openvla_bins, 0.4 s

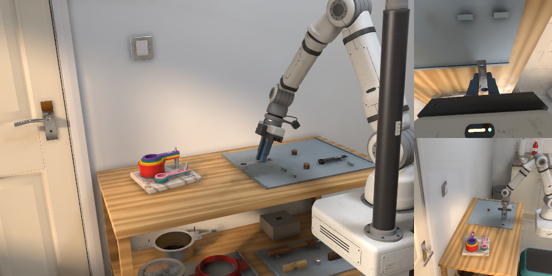R 188 69 1500, -30 95 12, 37 23 -90, 17. Base. Camera 571, -6 -96 -27

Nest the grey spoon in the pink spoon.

52 122 132 128 120 126 23 128 128 128
